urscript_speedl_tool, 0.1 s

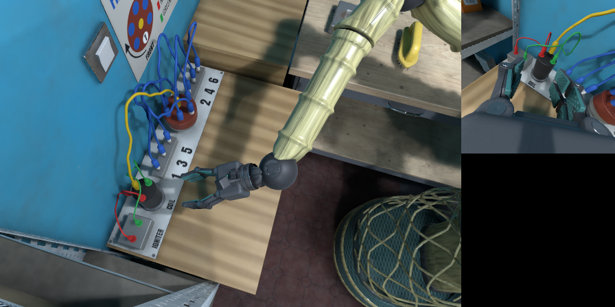R -84 784 199, -87 48 -8, -10 0 100, 59. Camera 953, 2 93 36, 100 -2 0

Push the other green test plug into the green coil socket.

speedl(in_tool([-0.015, 0.034, -0.109, 0.00, 0.00, 0.00]), a=5)
rq_move(51)
